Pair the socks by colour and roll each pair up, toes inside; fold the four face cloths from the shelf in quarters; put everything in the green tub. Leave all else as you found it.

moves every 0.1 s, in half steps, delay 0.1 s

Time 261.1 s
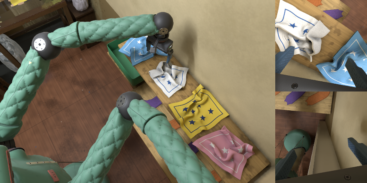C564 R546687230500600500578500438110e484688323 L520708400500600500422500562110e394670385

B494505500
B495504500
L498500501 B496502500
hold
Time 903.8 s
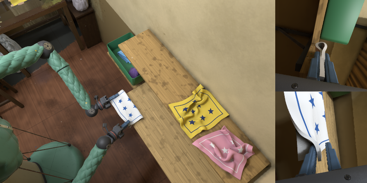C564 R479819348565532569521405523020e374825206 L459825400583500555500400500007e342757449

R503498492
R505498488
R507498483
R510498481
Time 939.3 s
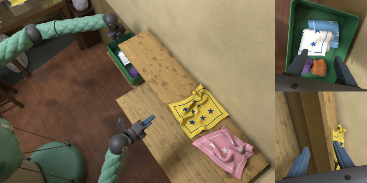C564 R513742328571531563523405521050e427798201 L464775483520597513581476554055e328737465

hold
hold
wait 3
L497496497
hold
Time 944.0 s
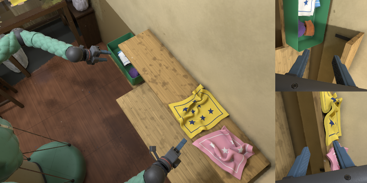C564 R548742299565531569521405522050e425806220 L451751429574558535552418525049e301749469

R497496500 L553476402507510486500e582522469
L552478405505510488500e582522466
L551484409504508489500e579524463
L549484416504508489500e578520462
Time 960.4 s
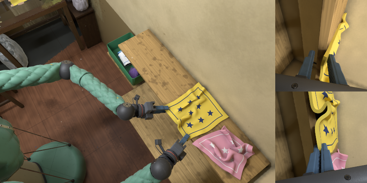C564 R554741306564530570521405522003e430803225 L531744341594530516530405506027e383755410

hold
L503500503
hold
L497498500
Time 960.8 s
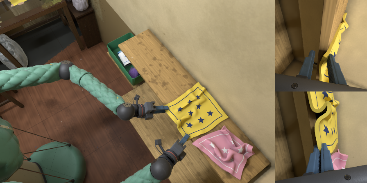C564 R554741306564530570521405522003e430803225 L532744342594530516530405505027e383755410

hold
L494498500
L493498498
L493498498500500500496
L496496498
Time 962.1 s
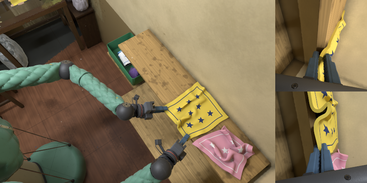C564 R554741307564530571521405522003e430803225 L531743341594531516530405505008e384755410

hold
hold
hold
L497494500500500500495
hold
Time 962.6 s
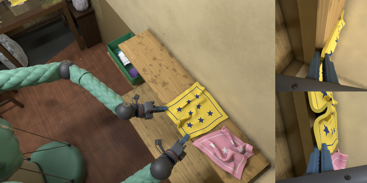C564 R554741307564530571521405522003e430803225 L531742341594531516530405506008e384754410

hold
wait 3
R496498501 L493498501
R492494499 L489494499
R486490496 L482488500
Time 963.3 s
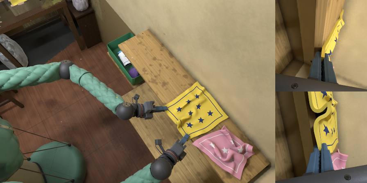C564 R554741307564530570521405522003e430803225 L531742341594531516530405505003e384754410

R479484491e500500503 L476484500500498500500e501494504
R475480490 L472480501500496500500
R472478489 L469478501
R474480488 L466482500500498500500
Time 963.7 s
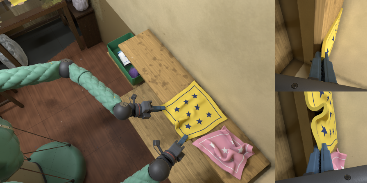C564 R551739305564531570521405523003e429803224 L527739341593531517530405506003e383753413

R474484488 L466486500500496500500
R471486491 L463488500
R465488490e487508498 L459488501
R457490493e483512499 L453490504500496500500
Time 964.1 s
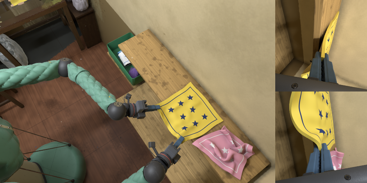C564 R546736303564531570521405523003e428804221 L521737341593531519530405507003e381754414

R449492496e480514496 L446490502
R445490497e479514494 L440492501500496500500
R445490497e479514494 L442494503
R445492497e478514496 L442494503500496500500
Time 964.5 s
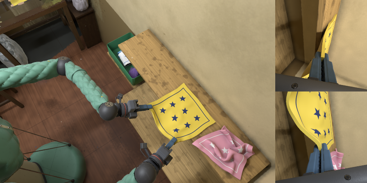C564 R536735301564531570521405523003e423807220 L510735341593531521530405507003e377756418

R446494499e479514497 L443494501
R452494499e482512497 L449492502
R459494501e486510499 L456494504502498499500
R469496501e490508501 L469494503
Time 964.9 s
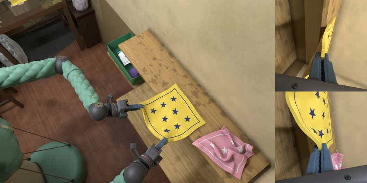C564 R525734301564531570521405523003e417810218 L498734342592531523530405508003e372759422

R477496501 L479496500500498500500
L490498501
L494498500
hold
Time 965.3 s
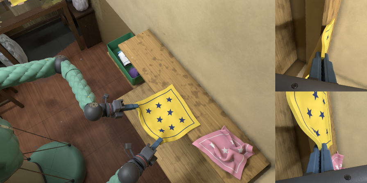C564 R521734301564531570521405523003e416811218 L494734342592531524530405508003e372759423

hold
R487494498 L487496500
R478494496 L475494498
R464494492 L461494497498498501500
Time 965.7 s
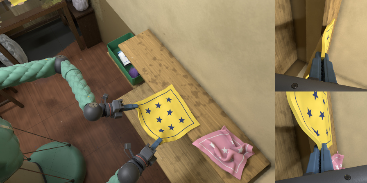C564 R520734300564531570521405523003e416811217 L493734342592531524530405508003e371760423

R452492491498502501500e483508493 L449492496498496501500
R446492489497502503500e482508494 L441492496500496503500
R441492490e482508494 L436492497500496503500
R441494493497500503500e481510493 L438494501
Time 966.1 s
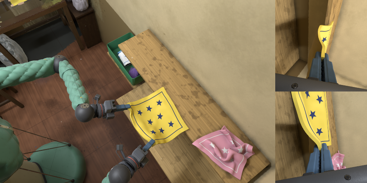C564 R509733298564533569522405524003e411813214 L481733341591533526532406509003e368762425

R446496499497502503500e485508497 L443496504500498503500
R450496506e486508502 L445498510498498504500
R449500512498500501500e485510505 L446502517498498504500
R445504519497500503500e487510509 L443504523
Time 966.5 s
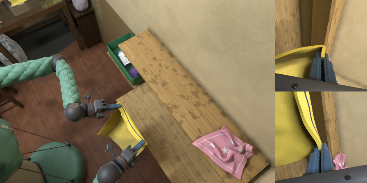C564 R499733299565535568524406525003e407816214 L469734343590535527534406510003e363764429

R443506526497500503500e485510513 L443504528500500503500
R441506533497500503500e485510516 L441506533498500504500
R442508534497500503500e484510519 L442508534498500504500
R445512537497498503500e486512523 L444512536498500504500
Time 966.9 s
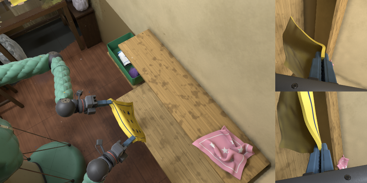C564 R488735304564537567526407527003e404817216 L459735349589537526536407511003e357765434

R446514539497498503500e487512525 L448514537498500504500
R453514541495500504500e489510528 L455514539
R459514541e489508530 L459516541498500504500
R463516543497500503500e491508529 L463518543500500506500
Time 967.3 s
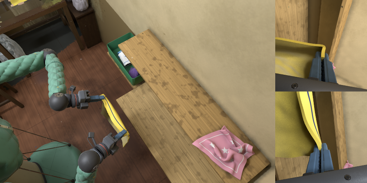C564 R477739313563540566528408529003e400821222 L448739358588540526538408512003e342767443

R464520544497498503500e488510529 L467520544500498506500
R467524547497500503500e485510532 L470524547
R470530547497500503500e479512531 L468530549498500504500
R470534547495500504500e477514528 L467534547
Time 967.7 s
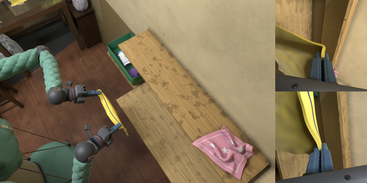C564 R472743322562542566529409531003e397822226 L443744366587542526541409512003e333767448

R468536546e473514526 L468536546498500504500
R472538540497500503500e470512520 L473540542498500504500
R476542537497500503500e469512516 L478542535498500504500
R484542527497500503500e471510506 L484542527498500504500
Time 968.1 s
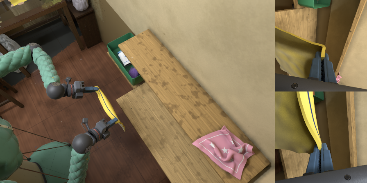C564 R466752331561545565531411533003e391826231 L437752376586545525543411513003e318768454

R490546519e470510499 L490546519
R498550513498498501500e469508492 L498550513500500503500
R505554509497500503500 L504554510
R511560509 L509560511500500503500
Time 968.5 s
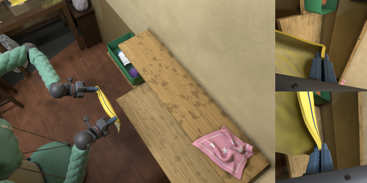C564 R464762336560547564532412535003e383828230 L435763380585547525545412514003e309770456

R513572512498500501500e466506485 L513570512
R516574515e467506486 L517574514500500503500
R519574516498500501500e474504491 L519576516
R520572514e479504494 L519574516
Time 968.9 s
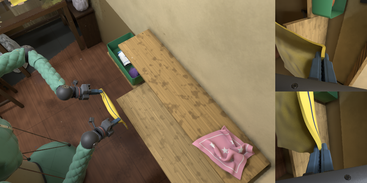C564 R468780340560549564533413536003e374829225 L439780384584549525547413514003e303775454

R519570513498500501500e483504496 L519568516500500503500
R518562511e489502499 L517560514
R516550510 L515550511
R511536506498500501500 L511538506
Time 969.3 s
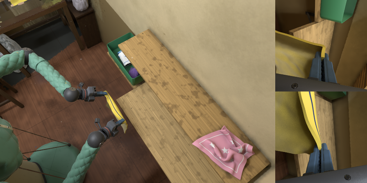C564 R472792342560549563534413536003e371830224 L443793387583550525548413514003e301778452

R507524505 L505524503
R501510502 L503508500
hold
L499496498
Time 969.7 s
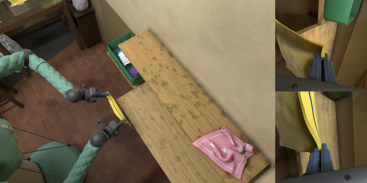C564 R474797343559550563534414537003e370830224 L444797388583550525548413514003e300780451

hold
hold
hold
R500498497 L500498497e508494503
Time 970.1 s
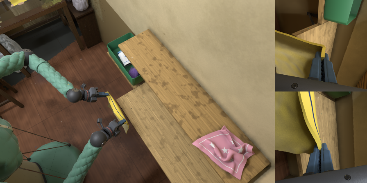C564 R473797343559550563534414537003e370830224 L444797388583550525548413514003e300780451

R503500497 L502498496
hold
hold
hold
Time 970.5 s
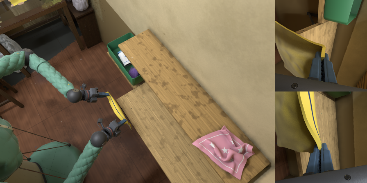C564 R474797343559550563534414537003e371830224 L445797388583550525548413514003e301779451

hold
hold
hold
hold
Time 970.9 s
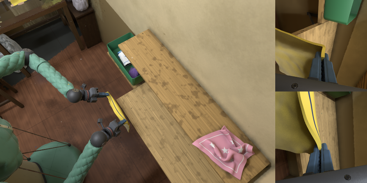C564 R474797343559550563534414537003e371830224 L445797388583550525548413514003e301779451

hold
hold
hold
hold
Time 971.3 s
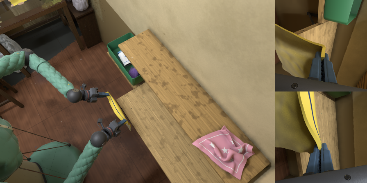C564 R474797343559550563534414537003e371830224 L445797388583550525548413514003e301779451

hold
hold
hold
hold
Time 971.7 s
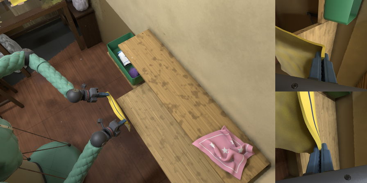C564 R474797343559550563534414537003e371830224 L445797388583550525548413514003e301779451

hold
hold
hold
hold
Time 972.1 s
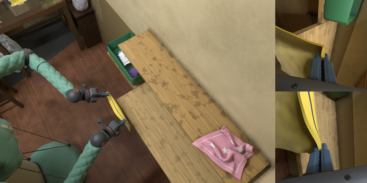C564 R474797343559550563534414537003e371830224 L445797388583550525548413514003e301779451

hold
hold
hold
hold
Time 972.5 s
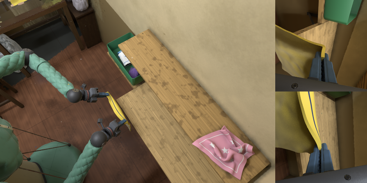C564 R474797343559550563534414537003e371830224 L445797388583550525548413514003e301779451

hold
hold
hold
hold
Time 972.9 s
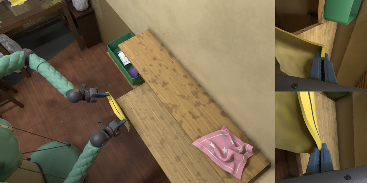C564 R474797343559550563534414537003e371830224 L445797388583550525548413514003e301779451

hold
hold
hold
R500498500 L498498501
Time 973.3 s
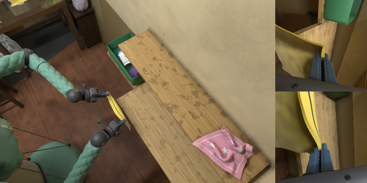C564 R474797343559550563534414537003e371830224 L445797388583550525548413514003e301779451

R502500506 L502498506
R505500512 L505500512
R507502515 L507502515
R513504515 L513504515
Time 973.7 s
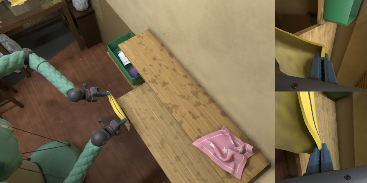C564 R475798345559550563534414537003e371830225 L445798389583550525548413514003e300779452

R520504514e514500525 L519504516
R528504518 L530506519
R537506524 L537506524
R541506526 L541504526
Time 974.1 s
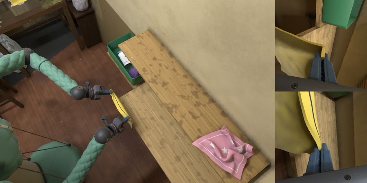C564 R481800350559550563534414537003e376830230 L452800394583550525548413514003e303778452

R541504526 L541502526
R538500523e533494535 L538500523
R538496523 L535498522
R537494524 L537496524
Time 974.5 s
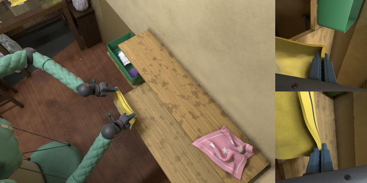C564 R489801355559550563534414537003e381829234 L459801399583550525548413514003e306777452

R535496522 L537494524
R537496521 L537496524
R538496523 L537496524
R537494524e531490536 L535494522e530486501
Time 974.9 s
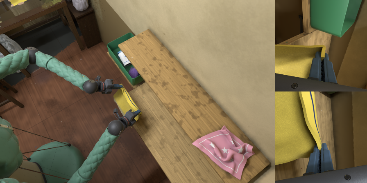C564 R497800360559550563534414537003e388827239 L468801405583550525548413514003e311775451

R532496522 L535494522
R532494522 L532494522
R533496519 L531496521
R530496516 L528494518
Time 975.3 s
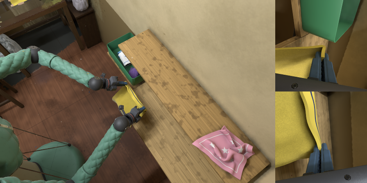C564 R504800366559550563534414537003e394825245 L475800410583550525548413514003e316773452

R525496513 L525496513
R520494511 L519496513
R516494510e514492525 L516496510
R511498506e508496522 L512494508
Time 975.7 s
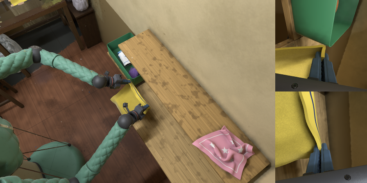C564 R510800369559550563534414537003e399823249 L481800413583550525548413514003e320772451

R505496506e509496516 L507496505
Re509496511
R500496500
hold
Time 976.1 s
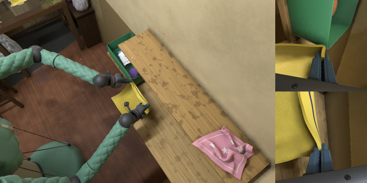C564 R511800370559550563534414537003e399823251 L482800414583550525548413514003e320771451

hold
hold
hold
R497500497 L497500497
